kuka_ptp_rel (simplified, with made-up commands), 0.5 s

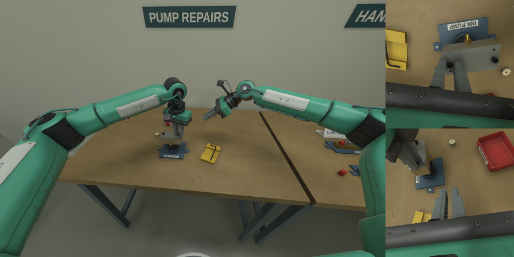R joints 96 48 -92 95 -56 52 -42, 654 -121 982, 14 74 -65, 98 -19 0, 8. L joints 90 18 -80 89 -90 100 -138, 597 11 939, 0 0 -100, 49 87 0, 15. Torso joints 520. Camera 142 -9 1323, 78 -7 -62, -9 -100 0

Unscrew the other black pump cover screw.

R: GRIP(9.1)
L: PTP_REL {A1 0.09, A2 -0.01, A3 0.04, A4 0.01, A5 -0.06, A6 0.13, A7 63.45}
L: GRIP(0.4)
